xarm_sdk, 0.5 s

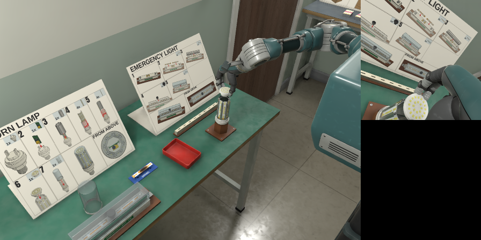R 501 -118 213, -1 1 -100, 96 -26 -1, 38, tips 15 19 124, 24 73 125, 6 72 125, -10 43 56, -22 42 51. Base. Camera -30 674 874, 53 -54 -66, -72 -70 0
arm.set_servo_cartesian([501.3, -118.4, 212.7, -179.6, -0.3, 74.7])
arm.set_gripper_position(340)
arm.move_thumb(15.3, 19.4, 124.1)
arm.move_index(24.0, 73.1, 125.3)
arm.move_middle(6.4, 72.5, 125.0)
arm.move_ring(-9.7, 43.2, 55.6)
arm.move_little(-22.0, 41.6, 50.8)
base.move(0.0, 0.0, 0.0)

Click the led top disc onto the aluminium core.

arm.set_servo_cartesian([502.2, -125.1, 206.6, -179.7, -0.1, 74.6])
arm.set_gripper_position(209)
arm.move_thumb(17.1, 37.7, 120.2)
arm.move_index(22.7, 62.7, 123.4)
arm.move_middle(6.2, 63.1, 122.2)
arm.move_ring(-9.8, 43.4, 55.4)
arm.move_little(-21.6, 41.6, 50.8)
